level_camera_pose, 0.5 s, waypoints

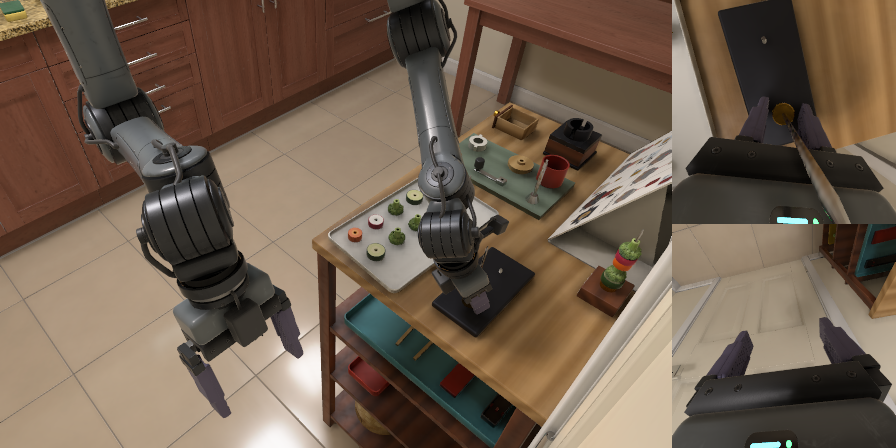R -89 527 287, 23 94 -24, 72 0 69, 94. L 248 724 547, 40 91 15, 35 0 -94, 43. Base. Camera 760, 0 71 71, 100 0 0
R478632322523594476572500569094 L562681387540591515535500406043 B500500500

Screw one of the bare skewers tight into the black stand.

L562681387540590485465500406000
